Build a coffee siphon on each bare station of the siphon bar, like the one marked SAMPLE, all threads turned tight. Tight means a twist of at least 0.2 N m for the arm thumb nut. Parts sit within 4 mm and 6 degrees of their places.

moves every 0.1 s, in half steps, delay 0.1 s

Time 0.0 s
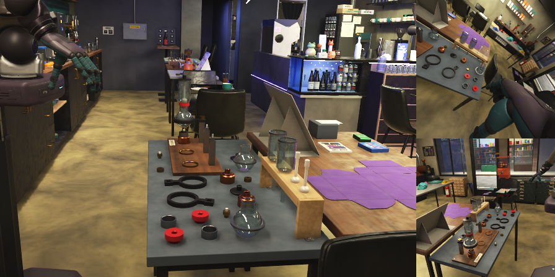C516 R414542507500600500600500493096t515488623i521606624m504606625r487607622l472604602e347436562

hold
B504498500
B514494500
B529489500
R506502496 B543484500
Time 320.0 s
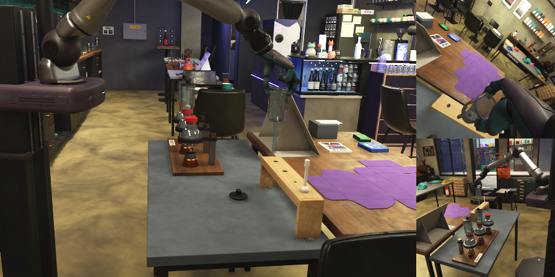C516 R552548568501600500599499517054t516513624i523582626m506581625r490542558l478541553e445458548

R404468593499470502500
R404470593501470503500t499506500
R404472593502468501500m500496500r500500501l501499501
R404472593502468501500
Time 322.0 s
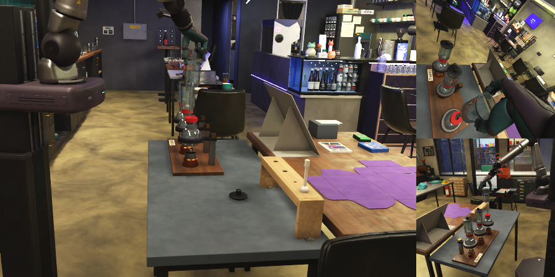C516 R485533636500600501567499574054t515513624i524582625m506582625r490542558l479541553e415438559

Rm500496500
Rr499499501l500499501
Rm500496499
hold
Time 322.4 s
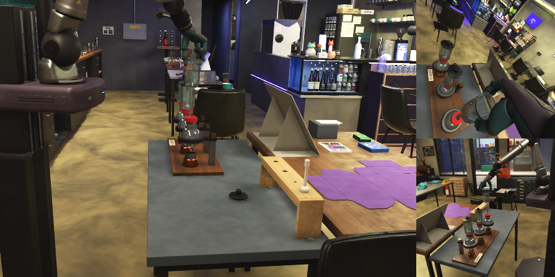C516 R485534637500600501567499574054t515513625i524582625m506582626r490541559l478540553e415438559

hold
hold
Rt501508499m500495499
R497498497r500501499l501501499
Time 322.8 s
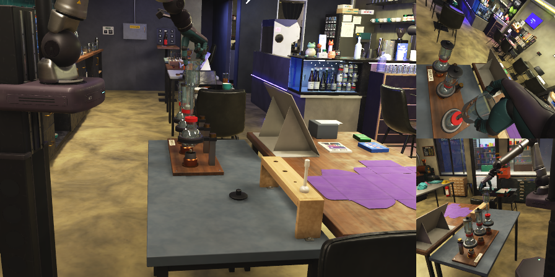C516 R485534637500600501567499574054t515513624i524582625m506581625r490541559l478540554e415438559

hold
hold
R496506494t500506499m500496499
R494514493t500506500
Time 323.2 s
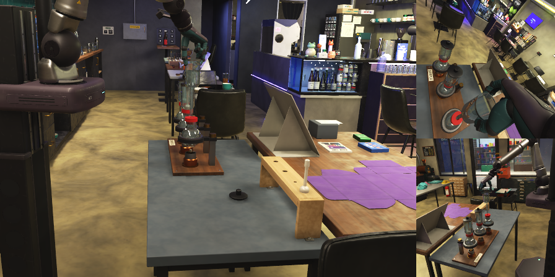C516 R485534637500600501567499574054t515513624i524582625m506582625r490542558l479541553e415438559

R494518493r500500501l500499501
R495518496t500506500
R497520497
R497524497t500508499m500495499
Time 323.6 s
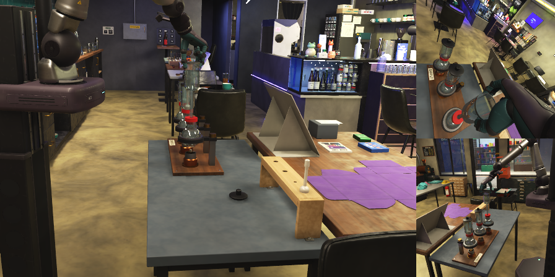C516 R485537636500600501567499574054t515513625i524582625m506581625r490542559l478540554e416439559

R497534497r500500499l501501499
R496546498i499497500
R497560497
R498568499
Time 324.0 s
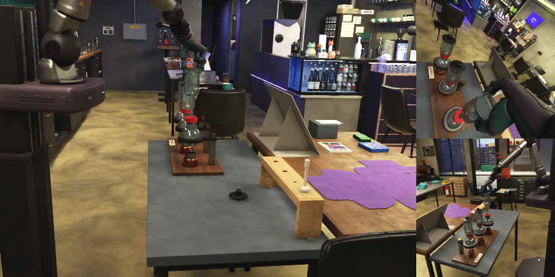C516 R485545636500600501567499574054t515513624i523582625m506581625r490542559l479541553e420440561

R496574498t499506500i500498500m500496500
R496572498
R496564498l500500501
R497554497
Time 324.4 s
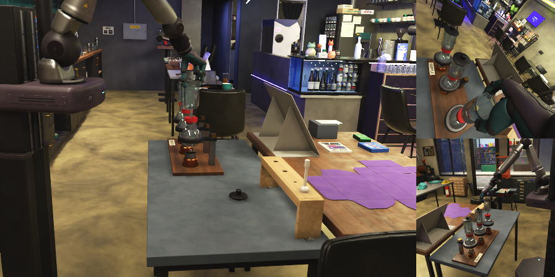C516 R485557636500600501567499574054t515513625i524582625m506582626r490542559l479541553e427443566

R497538497
R497526497
R498516499
R498512499t500505499
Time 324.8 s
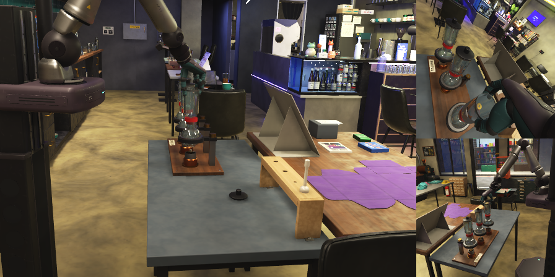C516 R485563636500600501567499575054t515513625i524582625m506582626r490542559l478541554e430445569

Rt500502500i500499500m500499500
Rt500499500i500501500m500501500
Rt500497500i500504500m500504500
Rt500495500i500506500m500505500
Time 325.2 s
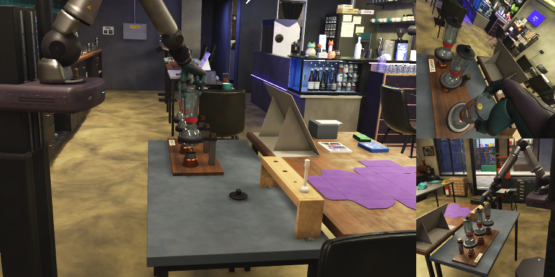C516 R485564636500600501567499574057t515511624i524583625m506583626r490542559l478541554e431445569

Rt500494500i500505500m500506500r500500502l500500502
Rm500503500r500501503
Rr500498506l501498503
Rr500498504l501498503
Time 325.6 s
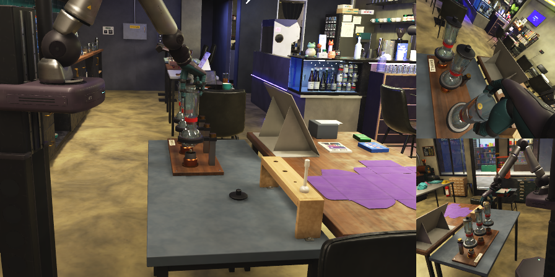C516 R485564636500600501567499574068t514505625i524588625m506588626r490542562l478540556e431445569

Rr500498503l501499503
Rr500500502l500500502
hold
Rr500500501l500500501
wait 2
R497482497
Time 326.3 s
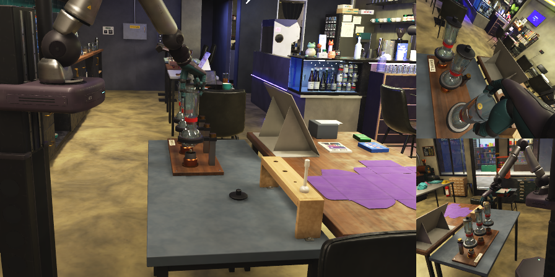C516 R485564636500600501567499574068t514505624i524588625m506588626r490540566l479539560e431445569

R497464497
R497440497
R496430498
R498444499
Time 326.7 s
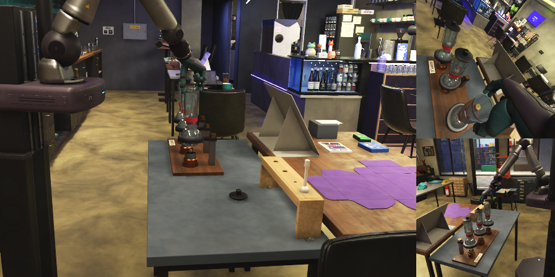C516 R485556636500600501567499574068t515505624i524588625m506588626r490540566l479539560e426443565

hold
hold
hold
hold
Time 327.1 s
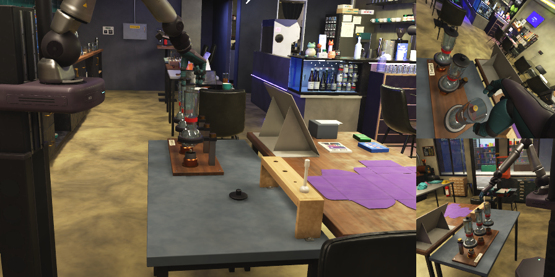C516 R485553636500600501567499574068t515505624i524588625m506588626r490540566l479539560e425442564

hold
Ri500501500m500499499
Rt501496500i498506501m499488496
Rt501490500i495512500m499466480
Rt501485499i494511499m499461463
Rt500487499i494510498m500472460
